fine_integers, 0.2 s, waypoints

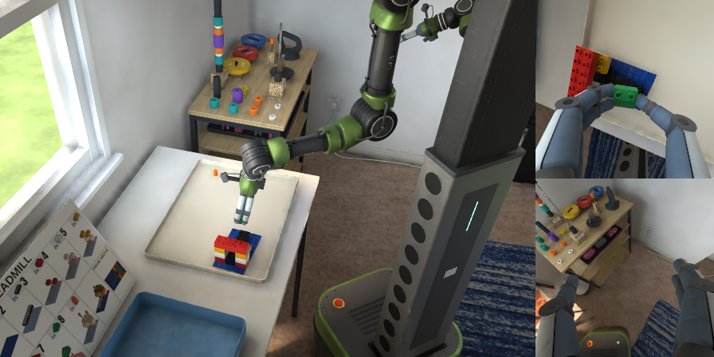R 512 -273 362, 72 1 -69, 1 -100 0, 126, tips 0 -75 146, 12 74 147, -12 74 147. L 143 566 112, -11 27 -96, 85 -47 -23, 25, tips 0 21 144, 12 -21 147, -12 -21 146. Base. Camera -880 1024 1166, 69 -36 -63, -44 -90 4
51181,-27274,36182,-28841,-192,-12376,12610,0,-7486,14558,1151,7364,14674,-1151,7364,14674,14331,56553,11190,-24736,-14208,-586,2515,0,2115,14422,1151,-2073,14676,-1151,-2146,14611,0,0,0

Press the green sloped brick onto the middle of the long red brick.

51210,-27271,36172,-28839,-186,-12365,12610,0,-7483,14560,1151,7360,14675,-1151,7360,14675,13014,57694,11641,-22244,-18132,-989,1015,0,-376,13332,1151,316,13683,-1152,-54,13811,14,-15,-2
